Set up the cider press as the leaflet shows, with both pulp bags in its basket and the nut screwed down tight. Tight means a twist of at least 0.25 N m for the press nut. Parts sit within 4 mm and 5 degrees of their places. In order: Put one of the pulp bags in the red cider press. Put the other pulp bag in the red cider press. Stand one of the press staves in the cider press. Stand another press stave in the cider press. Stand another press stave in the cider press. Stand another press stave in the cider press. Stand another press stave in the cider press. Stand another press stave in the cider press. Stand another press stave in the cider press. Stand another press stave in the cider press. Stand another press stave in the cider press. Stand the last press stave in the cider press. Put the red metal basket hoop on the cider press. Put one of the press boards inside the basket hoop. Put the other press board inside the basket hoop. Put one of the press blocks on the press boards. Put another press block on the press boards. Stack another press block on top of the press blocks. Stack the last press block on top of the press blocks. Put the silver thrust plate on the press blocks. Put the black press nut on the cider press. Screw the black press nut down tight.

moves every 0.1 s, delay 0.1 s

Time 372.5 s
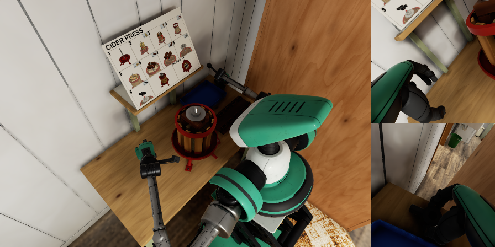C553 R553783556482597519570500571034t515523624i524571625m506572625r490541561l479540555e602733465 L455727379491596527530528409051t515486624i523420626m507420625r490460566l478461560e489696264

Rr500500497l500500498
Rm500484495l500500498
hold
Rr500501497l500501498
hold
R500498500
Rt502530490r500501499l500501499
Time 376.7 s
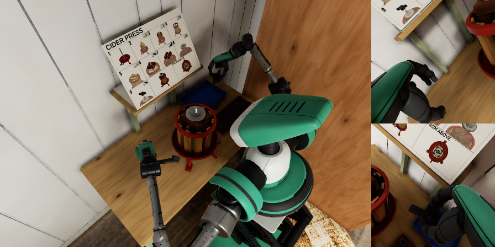C553 R533697476491597476406500534033t516523624i524570625m507572625r489543556l478542551e614714472 L455727379491596527530528409051t515486624i523420626m507420625r490460566l478461560e488696264

R487485471500479500500e484485503
R487486472499480500500e483487502
R486487471499480500500e481487501
R484488471500480501500e479489499
R484489471500481501500e475491498
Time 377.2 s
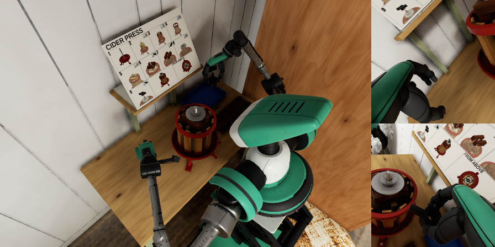C553 R526690462501597474400500499033t516523624i524570625m507572625r489543556l478542551e604706473 L455727379491596527530528409051t515486624i523420626m507420625r490460566l478461560e488696264

R484491471500481500500e474492497
R483493470500480500500e477488497
R482494470499480500500e476488495
R481495470499480500500
R481496469500480500500
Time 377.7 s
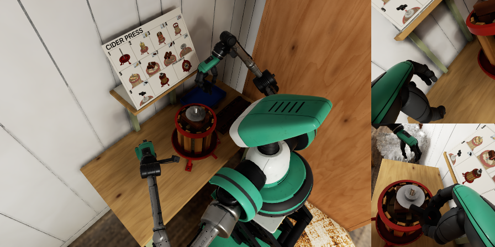C553 R518687447509597476407500464033t516523624i524570625m507572625r489543556l478542551e591701471 L455726379491596527530528409051t515486624i523420626m507420625r490460566l478461560e489696264

R481498470500481501500
R487499481500488501500
R495499492
hold
hold
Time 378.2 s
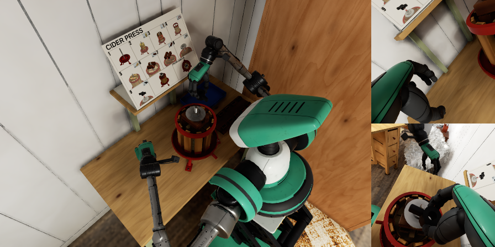C553 R512687437514597479417500445033t516523624i524570625m507572625r489543556l478542551e582700468 L455727379491596527530528409051t515486624i523420626m507420625r490460566l478461560e488696264

hold
hold
R492500488500493500500e493492497
R485501477500486500500e483488492
R482502475500485500500t504541482m498478491e480489490
